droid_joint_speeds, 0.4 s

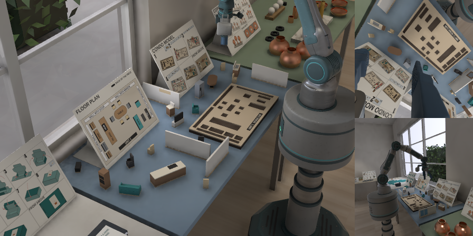R joints 27 22 102 0 56 -37, 496 -240 333, 0 0 -100, -16 99 0, 90. Torso joints 251. Base. Camera 127 1948 1463, 22 -78 -58, -97 -26 -1

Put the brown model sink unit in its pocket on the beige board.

[0.43, 0.19, -0.28, 0.00, 0.08, -1.77, 0.54, 0.000, 0.000, 0.000, 0.000]
